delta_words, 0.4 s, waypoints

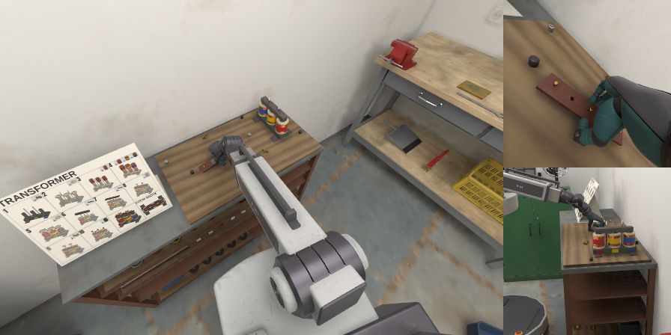R -160 818 609, 0 100 1, -66 -1 75, 13, tips 17 23 105, 17 72 105, 7 32 71, -8 28 65, -17 30 57. Base. Camera 837, 0 82 57, 100 0 0

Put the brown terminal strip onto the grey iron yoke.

R up 15 close 13t501509497i501492497m500500500r500500499l501500501 B500500500
